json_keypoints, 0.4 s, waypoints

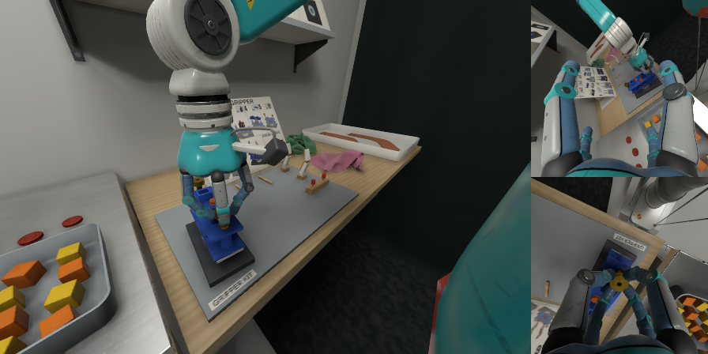R 349 -156 1009, -1 -1 -100, 38 92 -1, 18, tips 0 -16 123, 16 0 123, 0 15 123, -16 0 123. L 419 93 1265, 1 -89 -46, -100 -1 0, 126, tips 0 73 123, 73 0 123, 0 -73 123, -73 0 123. Base. Head -42 28. Camera 144 -61 1180, 66 -59 -47, -67 -74 0
{"right": {"points": [349.5, -154.6, 1128.6, 341.4, -173.5, 1008.9, 356.0, -138.3, 1008.4], "thumb": [0.0, -16.1, 123.0], "index": [15.8, 0.0, 122.5], "middle": [0.0, 15.4, 122.7], "ring": [-15.8, 0.0, 122.6]}, "left": {"points": [418.1, 199.2, 1320.2, 345.7, 92.1, 1265.2, 491.8, 93.0, 1265.2], "thumb": [0.0, 72.7, 123.1], "index": [72.8, 0.0, 123.1], "middle": [0.0, -72.8, 123.1], "ring": [-72.8, 0.0, 123.1]}, "base": [0.0, 0.0, 0.000], "head": [-0.733, 0.487]}

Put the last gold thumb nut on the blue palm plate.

{"right": {"points": [349.3, -154.5, 1124.1, 344.0, -166.5, 1004.3, 352.9, -145.1, 1004.0], "thumb": [0.0, -2.1, 116.0], "index": [-4.3, 2.0, 111.6], "middle": [0.0, -5.5, 110.7], "ring": [4.1, 2.0, 111.6]}, "left": {"points": [417.9, 199.2, 1320.3, 345.5, 92.1, 1265.2, 491.6, 93.0, 1265.4]}, "base": [0.1, 0.0, 0.000]}
